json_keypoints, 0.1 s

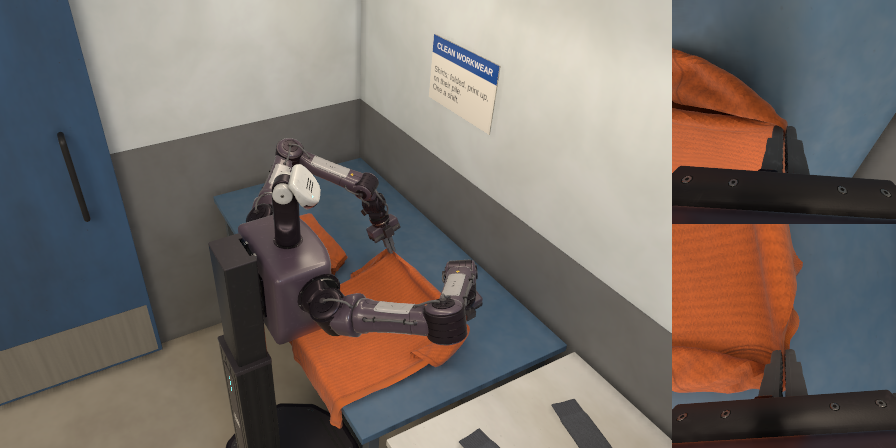R 536 -215 913, 26 20 -94, 97 -5 25, 3. L 535 197 912, 26 -20 -94, 97 6 25, 3. Base. Camera -417 -1197 2237, 38 72 -58, 88 -47 -1
{"right": {"points": [504.9, -239.8, 1026.3, 524.6, -214.8, 910.0, 547.1, -216.0, 915.9]}, "left": {"points": [503.4, 221.4, 1025.5, 545.5, 197.6, 915.1, 523.7, 196.3, 909.4]}, "base": [0.0, 0.0, 0.000]}

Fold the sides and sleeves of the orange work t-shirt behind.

{"right": {"points": [504.3, -239.9, 1026.7, 525.4, -215.1, 910.8, 545.4, -216.1, 916.0]}, "left": {"points": [502.8, 221.5, 1025.9, 545.8, 197.8, 915.7, 522.7, 196.5, 909.7]}, "base": [16.6, 0.1, 0.000]}
